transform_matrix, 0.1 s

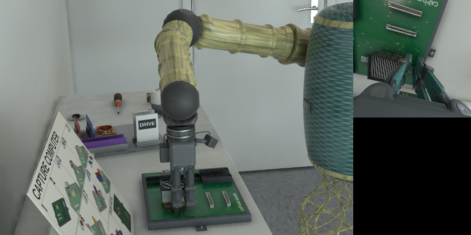R 629 385 58, 0 0 -100, 4 100 0, 14. Camera 766 1522 626, -11 -94 -31, -99 12 -3
matrix: -0.999 0.045 0.001 0.629 0.045 0.999 0.001 0.385 -0.001 0.001 -1.000 0.058; gripper: 0.014

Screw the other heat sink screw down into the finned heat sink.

matrix: -1.000 0.009 0.000 0.629 0.009 1.000 0.000 0.386 0.000 0.000 -1.000 0.055; gripper: 0.000
